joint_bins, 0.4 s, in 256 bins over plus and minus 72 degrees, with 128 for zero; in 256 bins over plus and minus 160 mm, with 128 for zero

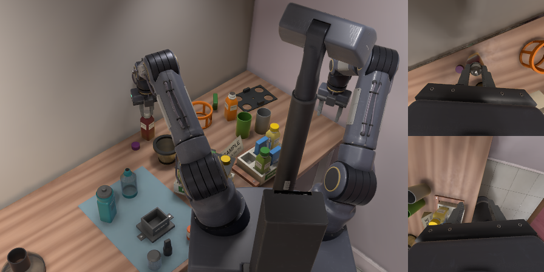R joints -6 43 -15 82 -12 54 29, 547 -254 961, 0 0 -100, -45 -90 0, 58. L joints 15 52 -15 66 -8 46 0, 591 435 894, 14 5 -99, 34 -94 0, 26. Torso joints 576. Base. Camera -805 204 2092, 73 0 -68, 4 -100 4

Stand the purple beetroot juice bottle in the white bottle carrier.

128 128 128 128 128 128 128 134 128 128 128 128 128 128 128 153 128 128 128 128
